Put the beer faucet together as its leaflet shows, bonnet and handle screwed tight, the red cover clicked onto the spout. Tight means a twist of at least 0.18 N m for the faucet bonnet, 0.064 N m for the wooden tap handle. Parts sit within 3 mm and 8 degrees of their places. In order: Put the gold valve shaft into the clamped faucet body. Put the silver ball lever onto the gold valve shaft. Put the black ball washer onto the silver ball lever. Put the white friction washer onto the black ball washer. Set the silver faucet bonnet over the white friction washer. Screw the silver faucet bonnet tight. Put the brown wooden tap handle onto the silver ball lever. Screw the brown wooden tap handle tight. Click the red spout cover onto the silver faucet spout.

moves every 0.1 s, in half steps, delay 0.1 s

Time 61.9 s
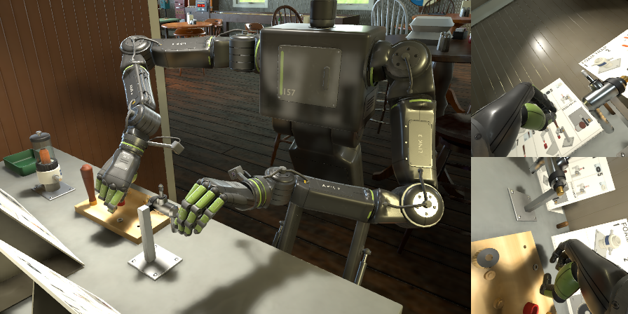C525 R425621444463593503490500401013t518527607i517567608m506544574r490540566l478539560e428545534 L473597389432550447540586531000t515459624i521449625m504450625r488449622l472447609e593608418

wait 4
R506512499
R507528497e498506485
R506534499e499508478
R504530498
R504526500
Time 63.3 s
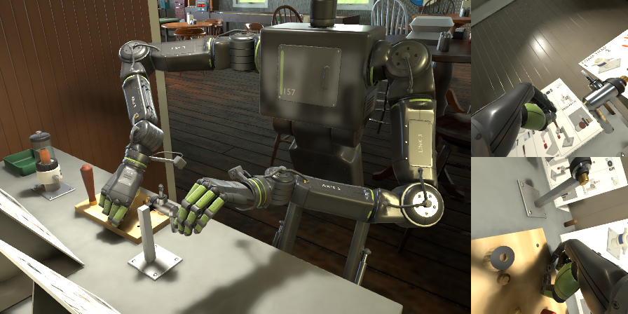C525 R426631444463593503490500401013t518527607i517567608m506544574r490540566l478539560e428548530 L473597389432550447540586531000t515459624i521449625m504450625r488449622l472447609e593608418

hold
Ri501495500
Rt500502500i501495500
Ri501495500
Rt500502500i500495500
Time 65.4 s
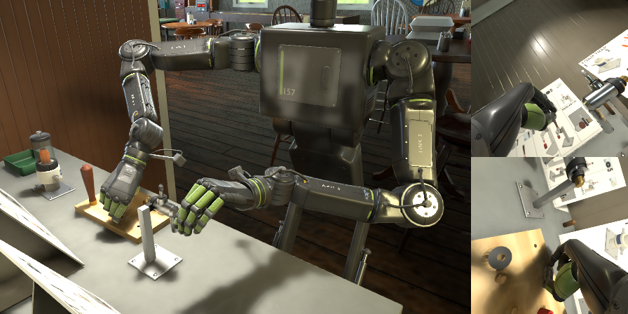C525 R426629444463593504490500401000t518537605i519555607m506544565r490541559l479541553e428547531 L473597389432550447540586531000t515459624i521449625m504450625r488449622l472447609e593608418

R507468497500496500500t500503501i501496501m500499509r500499507l500498506
R512462491500490500500t500503501
R526446481501480498500t500504501i500497500
R538430469502470497500t500504500
R538434469500470496500t500500499e501462491
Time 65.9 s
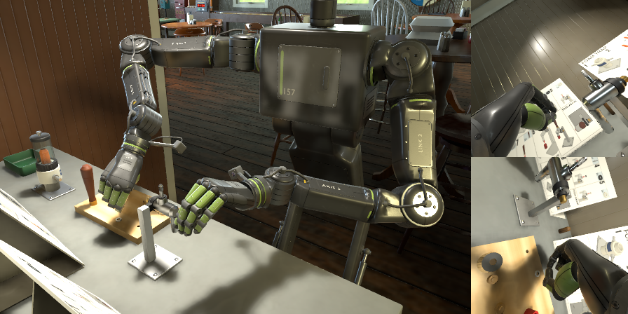C525 R429619441463593501498500400000t518539607i520552608m507543574r490540566l478539559e428543533 L473597389432550447540586531000t515459624i521449625m504450625r488449622l472447609e593608418

R522464483t500502498i500497498m500500498r500500498l501501499
R507490497501496498500m500500497r500500497l501501498
Rm500500497r500500497l501500497
R502498501m500500497r500500497l500500498
Rm500500497r500501498l500501498
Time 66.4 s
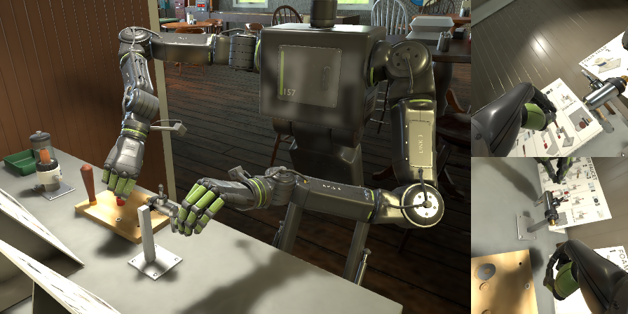C525 R433611437466594496512500401000t517540606i519551608m507543571r490540563l479539557e428538531 L473597389432550447540586531000t515459624i521449625m504450625r488449622l472447609e593608418

Rl500501499
R500496504499506497500t500500499i500500499m499500500
R493496507497514493500t500494501i499507500m500500502r500500502l500500502
R485498512494526487500t500490500i498514500m500501504r500500503l501498503
R480500518494538480500t500489502i498513501
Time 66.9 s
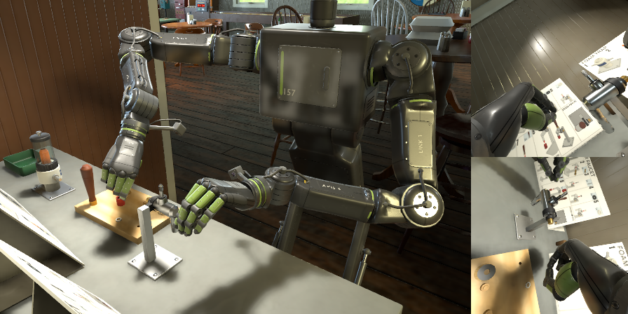C525 R432611438468595497507499400000t517538606i519553607m506543570r490541562l478540556e428539532 L473597389432550447540586531000t515459624i521449625m504450625r488449622l472447609e593608418

R475510522496548476500i499508500m500500502r500500502l500500502
R472520523498552477500t500497500m500500502r500500502l500500501
R476528520498546480500t500499499
R483532516499534486500m500500501r500499501
R490532508500520493500
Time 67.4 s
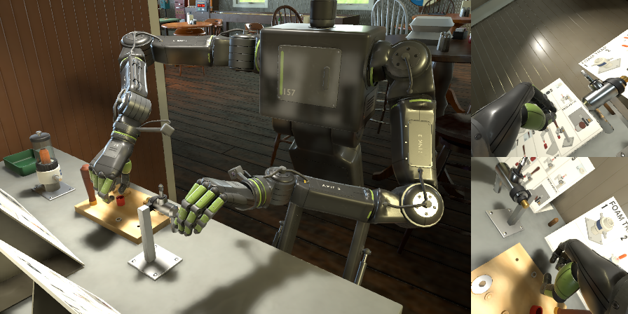C525 R426615443486599503469498405012t517528607i517566608m507544574r490541565l479539559e428542536 L473597389432550447540586531000t515459624i521449625m504450625r488449622l472447609e593608418

R498528503499508497500
R502518501e497502489
hold
R503498499
hold
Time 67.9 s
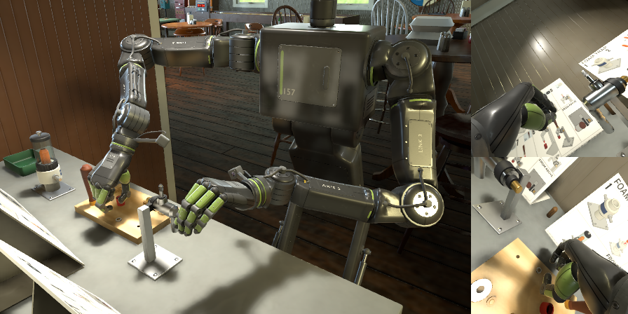C525 R425622444492600504457500410013t517528606i517566608m507544574r490540566l479539559e428544535 L473597389432550447540586530000t515459624i521449625m504450625r488449622l472447609e593608418

hold
hold
hold
R504512500
R506528499
R506532499
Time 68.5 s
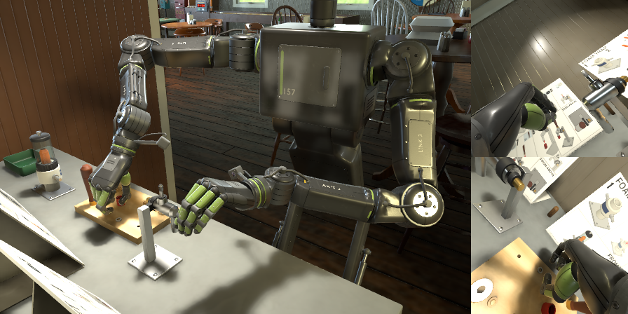C525 R425624444492600504457500410013t517528606i517566608m507544574r490540566l479539559e428544534 L473597389432550447540586531000t515459624i521449625m504450625r488449622l472447609e593608418

R506530499
R503524499
R503518499
R504510500
hold
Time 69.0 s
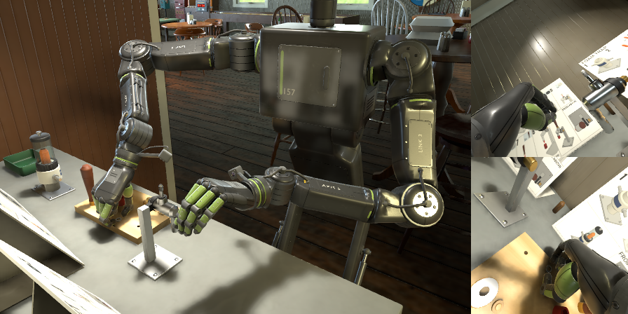C525 R425632444492600504457500410013t517528606i517566607m507544574r490540566l479539559e428548531 L473597389432550447540586531000t515459624i521449625m504450625r488449622l472447609e593608418

hold
Rt500505500i500496501
hold
Ri500495500
Rt500502500i501495500
R502500504i501495500
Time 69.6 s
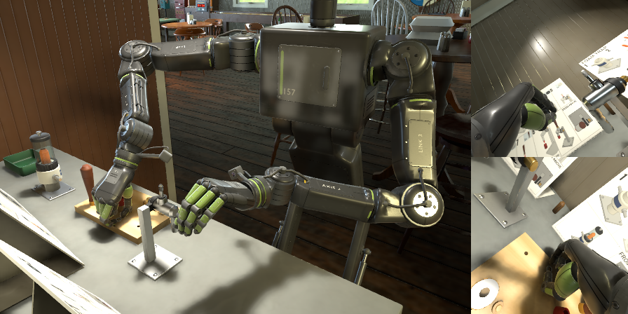C525 R425632444492600503457500410007t517532606i518563608m507544574r490540566l479539559e428548531 L473597389432550447540586531000t515459624i521449625m504450625r488449622l472447609e593608418

Rt500501500i500495500
Rt500502500i500495500
Rt500503500i500498500
Rt500501499i500498499
Rt501503498i501496498m500500497r500500497l500501498
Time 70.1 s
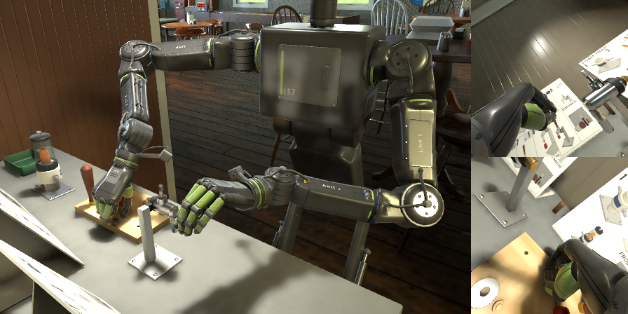C525 R425632444492600503457500410003t517533607i518558608m507544574r490540566l479539559e428548531 L473597389432550447540586531000t515459624i521449625m504450625r488449622l472447609e593608418

R502500501l501500497
Rt501504498m500500497r500500497l501500497
Rm500500497r500500497l501501497
Rt500504498m500500497r500500497l500500498
Rm500500497r500500497l500500498
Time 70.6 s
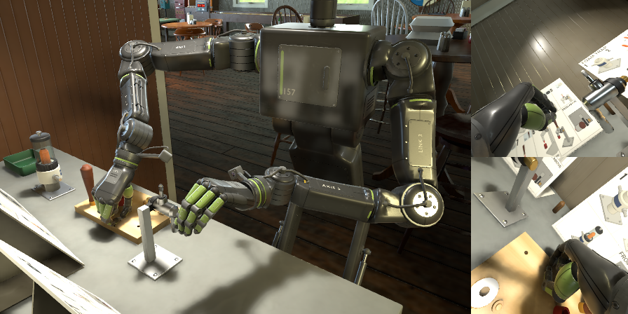C525 R425632444492600504457500410003t518533607i519558608m507544570r490540562l479539556e428548531 L473597389432550447540586531000t515459624i521449625m504450625r488449622l472447609e593608418

hold
R502496501m500500497r500501498l500501498
R502494501
R503490499
R503484499m500501499r499501499l500501499
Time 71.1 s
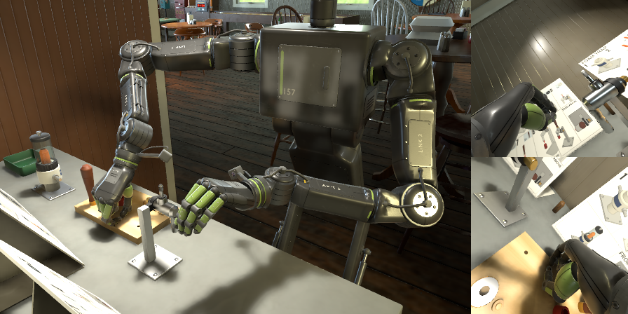C525 R425632444492600504457500410003t517533607i519558608m507544566r490541559l479540553e428548532 L473597389432550447540586531000t515459624i521449625m504450625r488449622l472447609e593608418

R503484499
R503488499
R503492499
hold
hold
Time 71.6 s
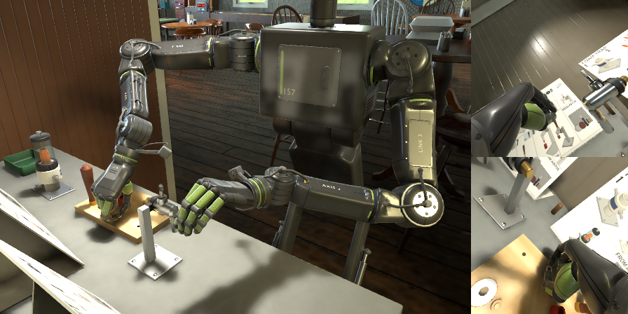C525 R425629444492600504457500410003t517533607i519558608m507545565r490541558l478541552e428547532 L473597389432550447540586531000t515459624i521449625m504450625r488449622l472447609e593608418

hold
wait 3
R503486502
R503476502500498500500
R506470499500496500500
R509466494500492500500
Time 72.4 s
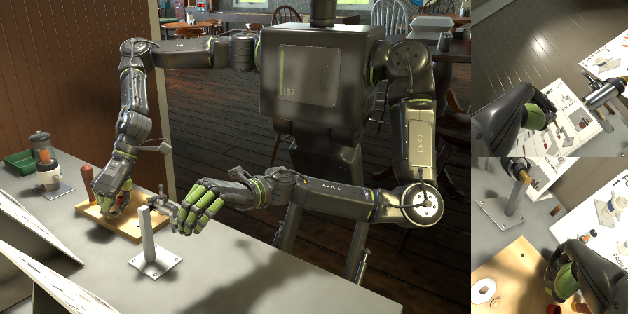C525 R425626444492600504458500409003t517533607i519558608m507545565r490541558l478541552e428546533 L473597389432550447540586531000t515459624i521449625m504450625r488449622l472447609e593608418

R522454483500480500500e500474496 Le499500497
R536440473501466498500
R546424463501452498500
R554414458501444498500
R560412452499438497500
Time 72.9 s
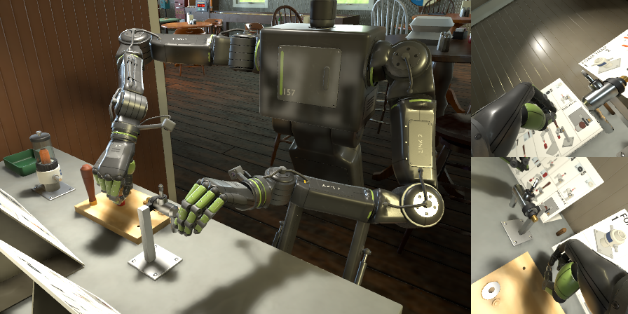C525 R433611437492600501487500401003t517533607i519558608m507545565r490541558l478541552e428539532 L473597389432550447540586531000t515459624i521449625m504450625r488449622l472447609e593608418

R562416449499434497500
R565426448501432498500
R567434448500430500500
R567446448498430499500
R566454449498432499500e511498420
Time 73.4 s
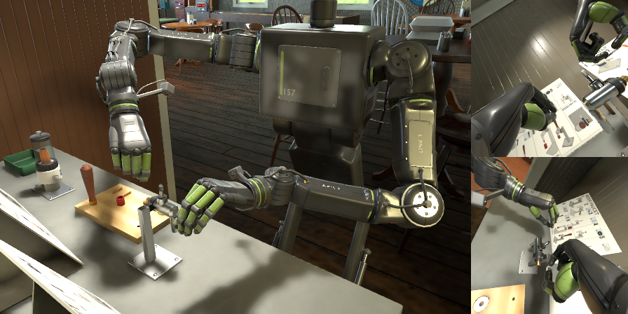C525 R450591422493600497547500412003t517533607i519558608m507545565r490541558l478541552e429532519 L473597389432550447540586531000t515459624i521449625m504450625r488449622l472447609e593608418

R557468457499440502500e515500422
R543482468499454502500e514506438
R527506483500474500500e509512463
R512520496
R502516501
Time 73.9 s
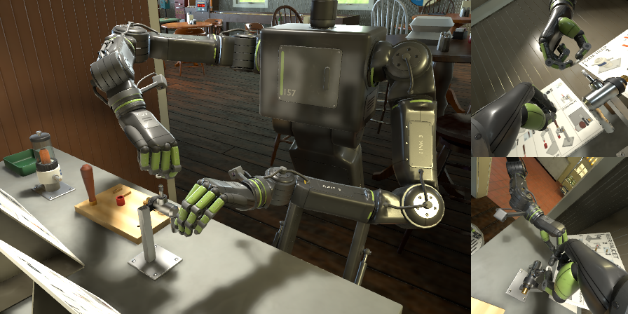C525 R461587413495600494579500439003t517533606i519558608m507545565r490541558l478541552e431533503 L473597389432550447540586531000t515459624i521449625m504450625r488449622l472447609e593608418

R501506503
hold
hold
hold
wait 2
R503504499
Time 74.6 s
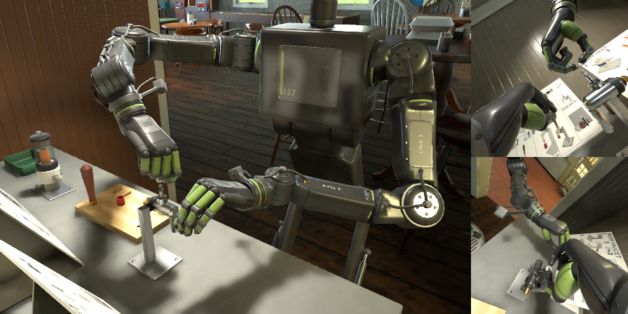C525 R461589413495600494579500438003t517533606i519558608m507545565r490541558l478541552e431534502 L473597389432550447540586531000t515459624i521449625m504450625r488449622l472447609e593608418

R504508498
R503506499
hold
hold
hold
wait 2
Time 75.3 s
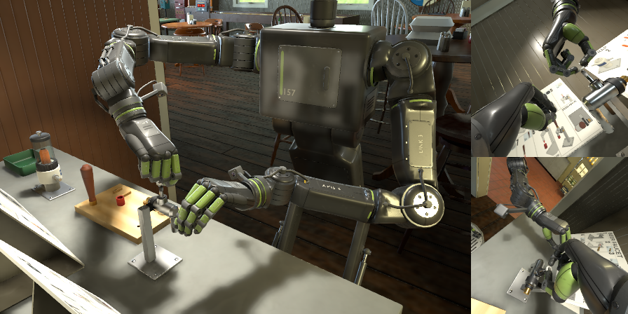C525 R461590413495600494579500438003t517533606i519558608m507545565r490541558l478541552e431535502 L473597389432550447540586531000t515459624i521449625m504450625r488449622l472447609e593608418

hold
R504502500
R504506500
R503510502
R502510501
R502514501
R503518502
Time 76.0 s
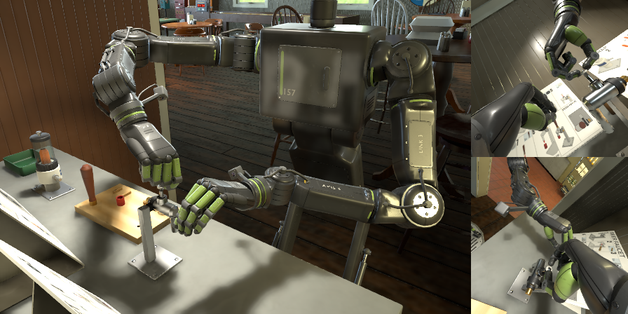C525 R461593413495600494579500438003t517533606i519558608m507545565r490541558l478541552e431536502 L473597389432550447540586531000t515459624i521449625m504450625r488449622l472447609e593608418

R503520502
R502518504t502504499r500501499
R502510501
hold
hold
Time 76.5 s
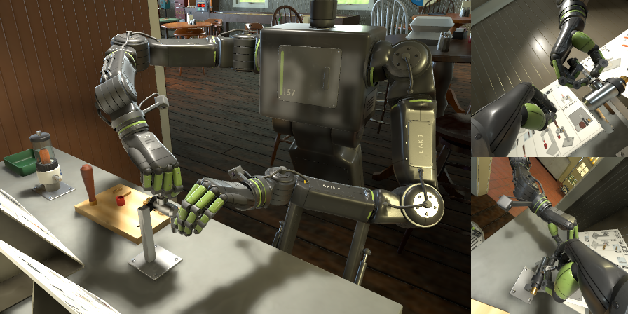C525 R461597413495600494579500438003t518533607i519558608m507545565r490542557l478541552e431539502 L473597389432550447540586531000t515459624i521449625m504450625r488449622l472447609e593608418

hold
hold
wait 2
R502496501t500502499i500498499
Rt499500500i500499500
R502494501t500498500i500502500
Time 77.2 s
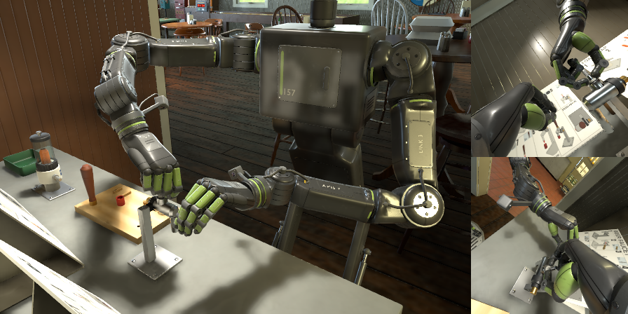C525 R461597413495600494579500438003t518533607i519558608m507545565r490542557l478541552e431539502 L473597389432550447540586531000t515459624i521449625m504450625r488449622l472447609e593608418

R504492500t501495500i500505500
R504492500t500494500i499509500m500499502r500500502l500500502
R503490502m500499505l500500503
R502474501m500499507r500498506l500499503
R502456501t499500499m500500506r500499504l501497504e503476499
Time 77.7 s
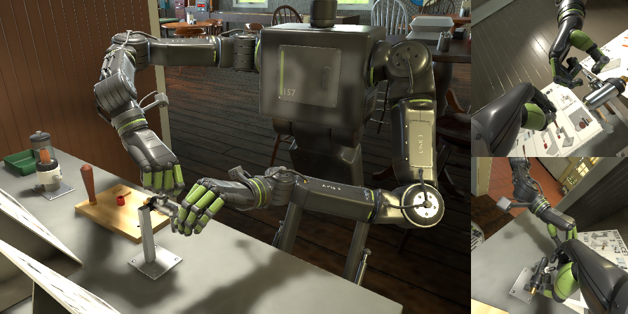C525 R461595413495600494579500438013t518527607i518566608m507544568r490542559l478541554e431538502 L473597389432550447540586531000t515459624i521449625m504450625r488449622l472447609e593608418

R502450501m500500504r500501504l501498503
R504458500r500500502l501500504
R503474499r500499503l501500502
Rm499500501l500500502
hold
